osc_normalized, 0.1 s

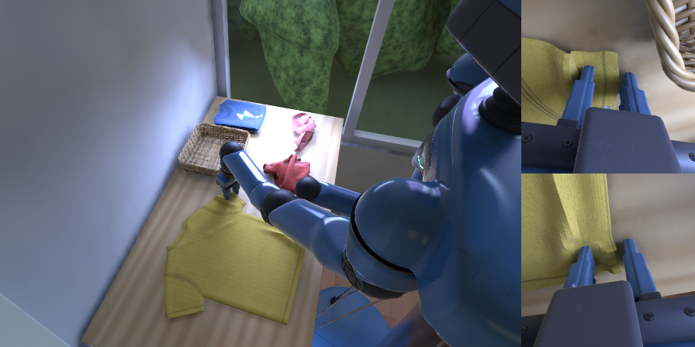R 339 -68 18, -1 1 -100, 31 -95 -1, 34. L 629 -54 15, 6 -1 -100, -19 -98 0, 31. Base. Camera 90 542 1036, 37 -54 -75, -80 -59 3

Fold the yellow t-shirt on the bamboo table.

[0.000, 0.000, 0.000, 0.000, 0.000, 0.000, 0.45, 0.000, 0.000, -0.006, 0.000, 0.000, 0.000, 0.48, 0.000, 0.000, 0.000]
